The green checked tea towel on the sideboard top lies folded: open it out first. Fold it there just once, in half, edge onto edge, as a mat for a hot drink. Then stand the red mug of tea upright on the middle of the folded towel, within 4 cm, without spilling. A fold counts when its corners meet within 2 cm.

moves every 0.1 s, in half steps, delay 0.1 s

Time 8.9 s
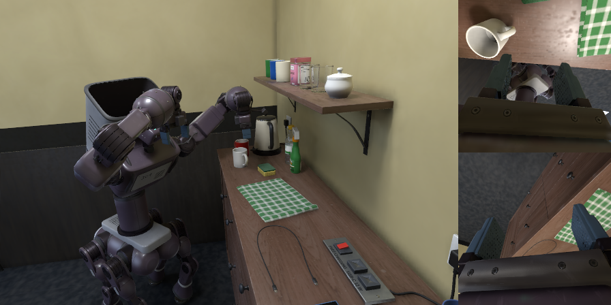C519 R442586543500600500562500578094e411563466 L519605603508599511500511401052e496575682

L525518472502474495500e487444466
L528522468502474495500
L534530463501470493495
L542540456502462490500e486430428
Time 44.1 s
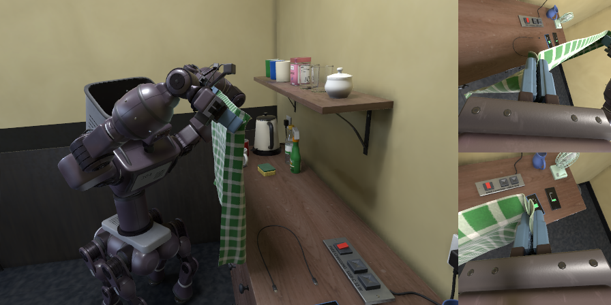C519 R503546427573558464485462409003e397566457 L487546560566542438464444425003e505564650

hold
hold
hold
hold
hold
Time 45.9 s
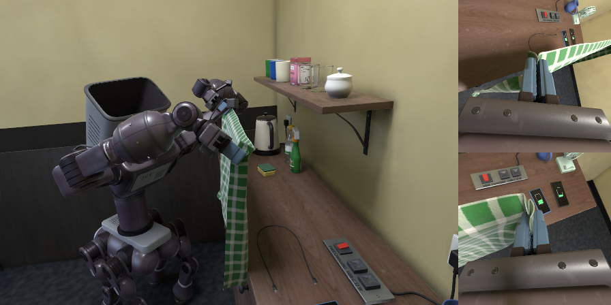C519 R505569428574557463485461409003e391575449 L500568563563552442470448420003e509574659

R550582509498500496500e523526499 L579584511517494508500
R550576511498500496500 L582580512517494508500
R552568514498500496500 L583580514517494508500
R554564514498500494500 L582578512517492508500
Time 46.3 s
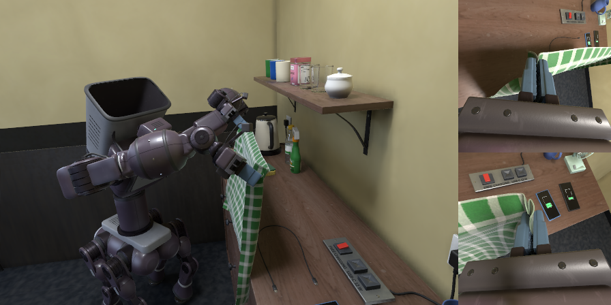C519 R515586430575554463483461410003e396581448 L516585565562562451476456413003e509581666

R554562514 L584578512517492508500
R556558517498500496500 L586576513517494508500
R554552520499500494500 L587576515517494508500
R555548522499500494500 L586574513518494507500
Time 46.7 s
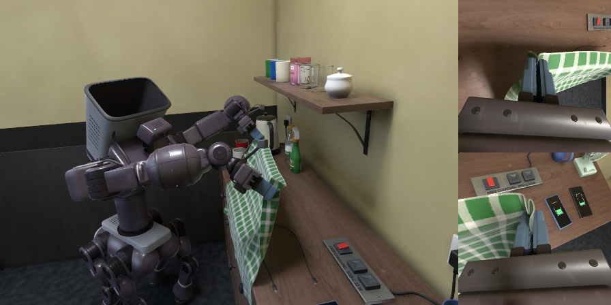C519 R526598433577552462482461410003e404587450 L533601568560571462482465408003e510585670

R556548519499500494500 L587574510518494507500
R558546523499500494500 L590574511518494507500
R558546523499500494500e549522527 L589574514517494508500
R556542524499500494500 L586570513516494506500
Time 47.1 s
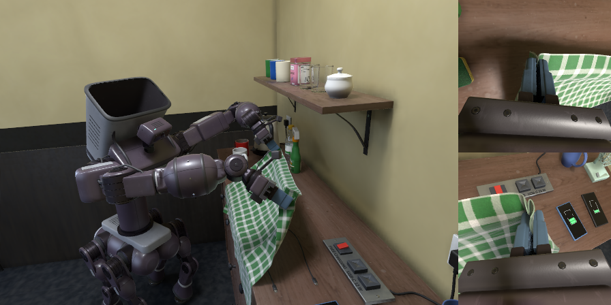C519 R538608437579548462481462410003e414593454 L551616570557578474488477404003e511587668

R555542522499500494500 L586572513516494506500
R555544522499500494500 L588572512518494507500e516514462
R557546521 L588572512518494507500e520514456
R558542523499500494500 L586574513516494506500e521514452
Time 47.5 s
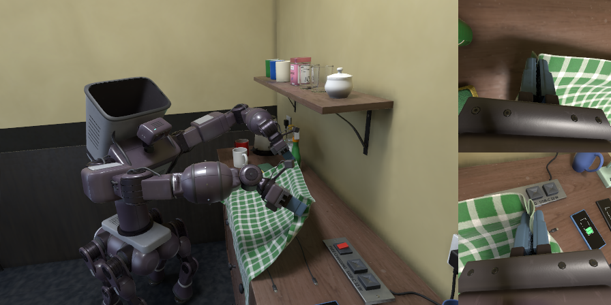C519 R550617442581545462479462410003e425598461 L569631573553583486493488401003e514589662

R556544524499500494500 L584570512516494506500e520518450
R549536518 L576562509513496505500
R543524514498500496500 L567550508510496502500
R533516512498500496500 L554538509
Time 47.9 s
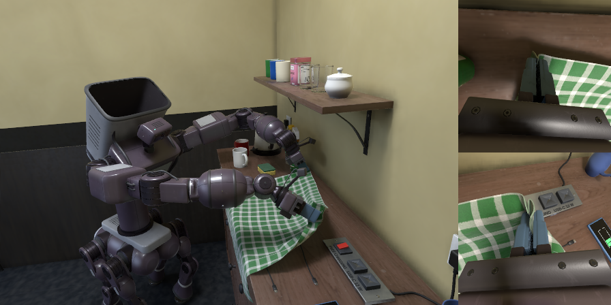C519 R561625446582543462478463410003e435605470 L585645576550587496497498400003e518593652

R527514508498500496500 L544532505504500498500
R519512503 L527520501502500499500
hold
hold
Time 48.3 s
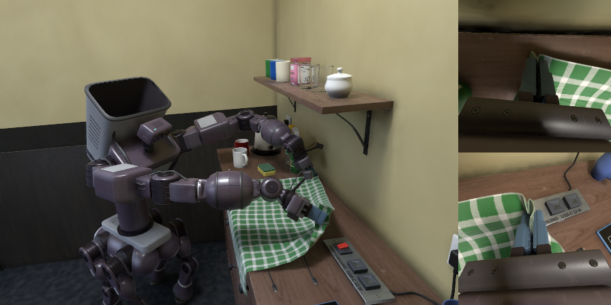C519 R566628447583541462477463410003e441608478 L593651577550587499497500400003e520595647

L498498501
hold
hold
R500500500 L500500500
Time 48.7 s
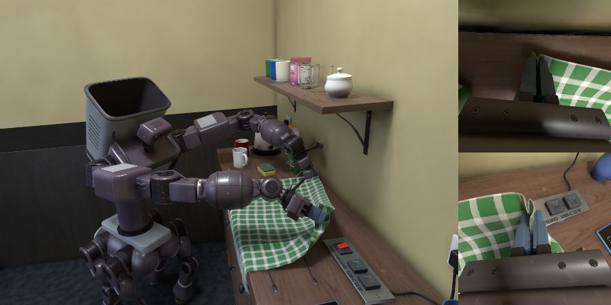C519 R566628447583541462477463410003e442608479 L593651577550586499497500400003e520595647

R500498500
hold
hold
hold
